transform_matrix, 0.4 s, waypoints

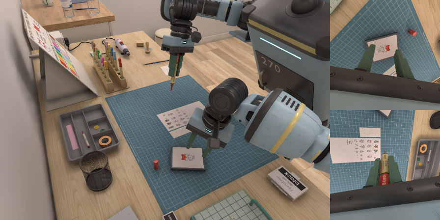R 491 -135 233, 25 21 -94, 92 25 30, 15. L 548 123 135, 18 -17 -97, 60 -76 24, 40. Base. Camera 829 465 652, -34 -68 -65, -90 44 1
right matrix: -0.303 0.919 0.252 0.491 0.944 0.253 0.212 -0.135 0.131 0.302 -0.944 0.233; gripper: 0.015
left matrix: 0.778 0.603 0.176 0.548 0.627 -0.761 -0.168 0.123 0.032 0.241 -0.970 0.135; gripper: 0.040
base: 0.000 0.000 0.000

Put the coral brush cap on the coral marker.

right matrix: -0.313 0.896 0.316 0.476 0.934 0.232 0.271 -0.185 0.169 0.380 -0.909 0.263; gripper: 0.000
left matrix: 0.926 0.348 0.143 0.569 0.366 -0.922 -0.127 0.105 0.088 0.170 -0.982 0.123
base: -0.001 0.000 0.000
